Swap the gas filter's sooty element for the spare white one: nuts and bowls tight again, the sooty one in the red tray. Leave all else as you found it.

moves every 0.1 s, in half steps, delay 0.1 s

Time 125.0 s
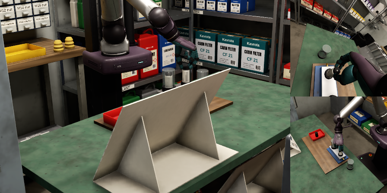C520 R533620681499600501600501508018t515530624i524563625m506563625r490540558l479539553e452526727

R498500502498608500500
R498500500498594500500t502516495r500501499l500501499
R498498502498584500500
R498498502498574500500
R498498502498568500500r499501499l500501499e550492562
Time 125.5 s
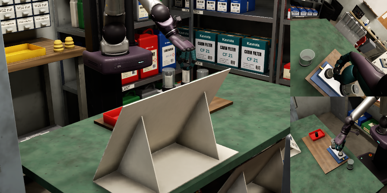C520 R533620681499600501579501438018t516530624i524563625m506563625r490541557l478541552e461517747

R498498502498566500500
R498500500498568500500
R498500500498572500500e557504546
R498498500500576500500
R498498500498580500500
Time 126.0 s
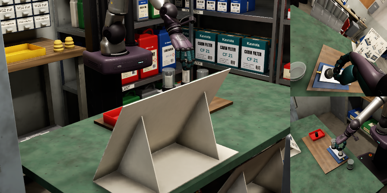C520 R533620681500600501541501409018t516530624i525563625m506564625r490542556l478542551e472516759

R498498500498594502500
R498498500498614502500
R498498498498630502500
R496498497498640500500
R496498499500644500500
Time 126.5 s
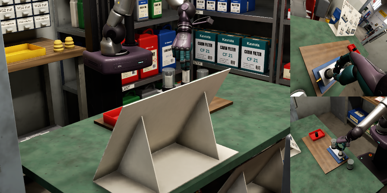C520 R533620681500600500467500406018t516530624i524562625m506563625r490542556l478542551e487521765

R496500499500644500500
R498500500502644500500
R498500502502644500500
R498500502502644500500
R498500502502644500500
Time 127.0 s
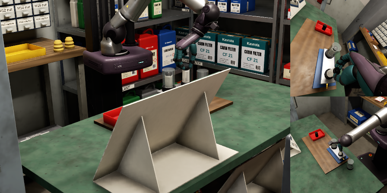C520 R533620680500600499402500480018t515529624i524562625m506563625r490542556l478542551e509536758

R498500502504616499500
R496498499504572499500t503516496m500493497r500501500
hold
hold
hold
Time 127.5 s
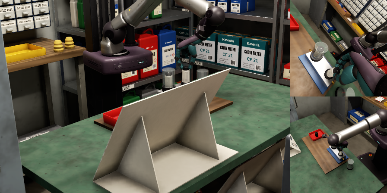C520 R533620680499600499409499541018t516529625i524562625m507563625r490543556l478542551e516546746

hold
R498500502500502498500t502511497i499496499m499495498
R498500502500506500500t501503500i500499500m500499500
Rt500499500i500501500m500501500
R498500500500500500500t500497500i500503500m501504500
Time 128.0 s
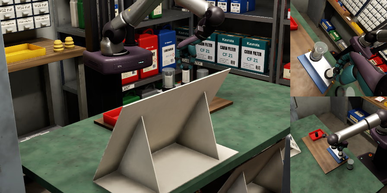C520 R533620681499600500410500543020t516528625i524563625m506563626r490543556l478542551e516547745

R498500500500484498500t500495500i500505500m500506500
R498498502500462498500t499493500i500509500m500509500r500500503l500499501
R498498502500426500500t499496500i499506500m500505500r500499504l501498505
R496498501500394500500r500498507
R498498502500370500500t500500499l501498504
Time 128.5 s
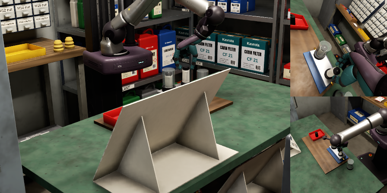C520 R533620680500600500402500518035t515522625i524571625m507572626r490542559l478540554e515545748

R498498502500360500500r500500503l500499504
R498498502500358502500r500500502l500500504
R498498502498358502500r500500502
R500498502498358500500
R499498504498356500500r500499501
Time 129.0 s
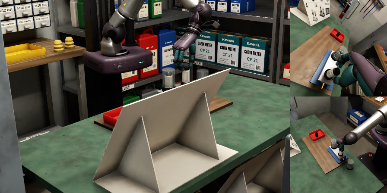C520 R532620680500600501430500429035t515522624i523572625m507572626r490541565l478539559e503530763

R499498504500356500500r500499501
R499500506500360500500
R497498504498382498500
R497496504496404497500
R498496502496422497500
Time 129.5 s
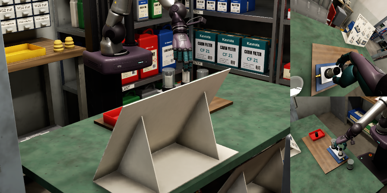C520 R533621681499600501518502402035t515522624i523572625m507572626r490540566l478539560e480518763

R498496500498428498500
R496496499500432498500
R496494497500434498500e443498452
R496496499498434498500
R498496500498434498500e450506449
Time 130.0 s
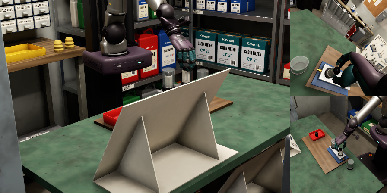C520 R532620681499600501564501423035t515522624i523572625m507572626r490540566l478539560e468516755

R498498500500428498500
R500498500500416498500
R500496500500404498500
R500494500501388496500
R498494500503374496500
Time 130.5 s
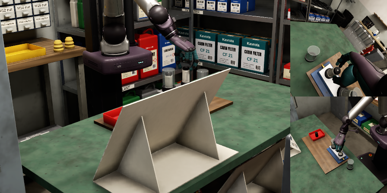C520 R533620681498600500595502470035t515522624i523572625m507572626r490540566l478539560e457519742

R498496500503364496500
R496498499502360498500
R496500501502358498500
R494502501502358500500
R494502501502358500500
